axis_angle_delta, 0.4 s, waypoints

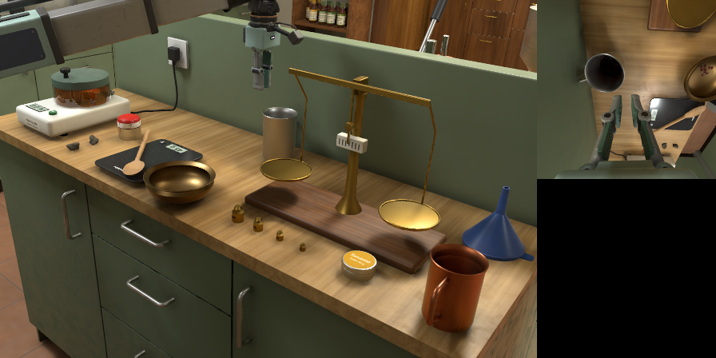R 752 -314 205, 0 0 -100, -100 -8 0, 15. Base. Camera -241 -1130 567, 71 56 -43, 63 -77 3

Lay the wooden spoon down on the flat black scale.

position: -1.7 1.6 0.7; rotation: 0.46 0.89 0.02 0.1; gripper: 5.5
base: 0.0 0.0 0.0
